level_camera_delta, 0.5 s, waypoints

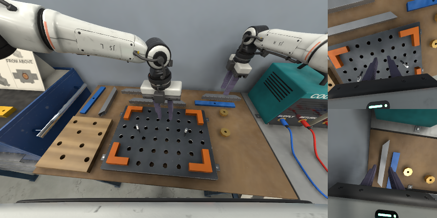R 339 394 473, 0 100 1, -9 1 -100, 45. L 6 379 279, 9 100 -3, 98 -10 -19, 36. Base. Head 0 50. Camera 1316, 0 77 64, 100 0 0

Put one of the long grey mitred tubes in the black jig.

R500500500 L437500610503393494500 B500500500
